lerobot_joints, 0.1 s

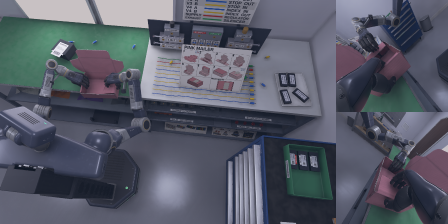R joints 32 52 -39 77 83 -95 -59, 516 -113 928, 2 25 -97, 7 96 26, 47, tips 15 16 124, 21 79 125, 4 77 125, -13 78 121, -27 81 109. L joints 18 51 -24 61 72 -105 -79, 525 105 873, -3 -23 -97, 17 96 -23, 1, tips 19 -47 118, 19 -65 124, 4 -62 124, -12 -60 120, -27 -62 108. Torso joints 521. Base. Camera -122 -560 2140, 38 5 -92, 11 -99 -1
{"right_j1.pos": 31.7, "right_j2.pos": 52.4, "right_j3.pos": -38.9, "right_j4.pos": 77.1, "right_j5.pos": 83.3, "right_j6.pos": -95.0, "right_j7.pos": -58.8, "right_grip.pos": 49, "right_thumb_x.pos": 15.2, "right_thumb_y.pos": 16.1, "right_thumb_z.pos": 124.2, "right_index_x.pos": 21.1, "right_index_y.pos": 79.5, "right_index_z.pos": 125.4, "right_middle_x.pos": 4.2, "right_middle_y.pos": 76.6, "right_middle_z.pos": 124.9, "right_ring_x.pos": -12.5, "right_ring_y.pos": 78.1, "right_ring_z.pos": 121.2, "right_little_x.pos": -27.2, "right_little_y.pos": 80.6, "right_little_z.pos": 109.3, "left_j1.pos": 18.0, "left_j2.pos": 50.7, "left_j3.pos": -24.2, "left_j4.pos": 61.2, "left_j5.pos": 72.1, "left_j6.pos": -105.5, "left_j7.pos": -79.4, "left_grip.pos": 1, "left_thumb_x.pos": 18.6, "left_thumb_y.pos": -47.5, "left_thumb_z.pos": 118.2, "left_index_x.pos": 19.1, "left_index_y.pos": -65.1, "left_index_z.pos": 124.3, "left_middle_x.pos": 4.1, "left_middle_y.pos": -62.3, "left_middle_z.pos": 123.7, "left_ring_x.pos": -11.7, "left_ring_y.pos": -60.5, "left_ring_z.pos": 120.0, "left_little_x.pos": -27.5, "left_little_y.pos": -62.0, "left_little_z.pos": 108.4, "t1.pos": 520.8, "forward.pos": 0.0, "left.pos": 0.0, "turn_left.pos": 0.0}

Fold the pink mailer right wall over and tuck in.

{"right_j1.pos": 29.4, "right_j2.pos": 55.5, "right_j3.pos": -42.2, "right_j4.pos": 74.6, "right_j5.pos": 79.5, "right_j6.pos": -96.7, "right_j7.pos": -59.6, "right_grip.pos": 49, "right_thumb_x.pos": 15.4, "right_thumb_y.pos": 16.0, "right_thumb_z.pos": 124.2, "right_index_x.pos": 20.5, "right_index_y.pos": 77.9, "right_index_z.pos": 125.4, "right_middle_x.pos": 4.3, "right_middle_y.pos": 78.1, "right_middle_z.pos": 125.8, "right_ring_x.pos": -12.5, "right_ring_y.pos": 77.9, "right_ring_z.pos": 121.1, "right_little_x.pos": -28.0, "right_little_y.pos": 80.3, "right_little_z.pos": 109.3, "left_j1.pos": 17.9, "left_j2.pos": 49.7, "left_j3.pos": -24.6, "left_j4.pos": 60.2, "left_j5.pos": 71.6, "left_j6.pos": -104.9, "left_j7.pos": -80.7, "left_grip.pos": 0, "left_thumb_x.pos": 19.5, "left_thumb_y.pos": -67.4, "left_thumb_z.pos": 107.8, "left_index_x.pos": 19.8, "left_index_y.pos": -45.4, "left_index_z.pos": 117.5, "left_middle_x.pos": 4.6, "left_middle_y.pos": -55.3, "left_middle_z.pos": 120.8, "left_ring_x.pos": -11.6, "left_ring_y.pos": -59.7, "left_ring_z.pos": 119.8, "left_little_x.pos": -27.3, "left_little_y.pos": -62.3, "left_little_z.pos": 108.5, "t1.pos": 519.8, "forward.pos": 0.0, "left.pos": 0.0, "turn_left.pos": 0.0}
